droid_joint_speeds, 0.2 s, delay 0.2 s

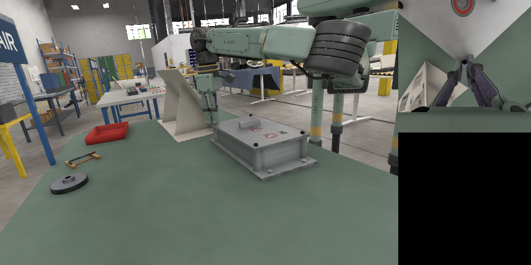R joints -18 103 74 109 72 100 155, 577 -278 953, 0 0 -100, 93 36 0, 9. Torso joints 615. Base. Camera 1068 248 1139, -60 -74 -30, -75 65 -12

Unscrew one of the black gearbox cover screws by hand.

[-0.08, 0.21, 0.15, -0.01, -0.14, -0.20, -1.89, 1.00, 0.000, 0.000, 0.000, 0.00]
